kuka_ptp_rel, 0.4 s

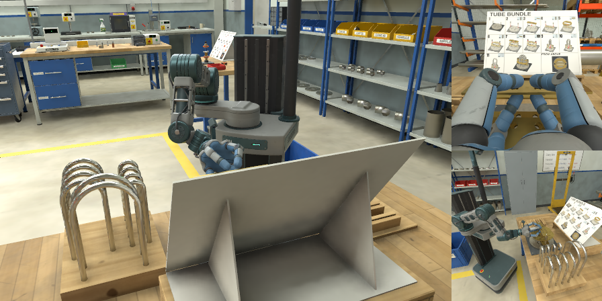R joints 88 -101 62 99 -65 -56 76, 595 158 160, 73 68 5, 51 -49 -71, 22, tips 0 -20 156, 20 0 157, 0 21 156, -22 0 156. Torso joints 574. Base. Camera 1393 470 561, -86 -35 -37, -37 93 -2

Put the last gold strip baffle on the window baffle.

GRIP(29.6)
SET_middle({middle_x 0.0, middle_y 1.1, middle_z 1.4})
SET_ring({ring_x -0.1, ring_y 0.0, ring_z 0.9})
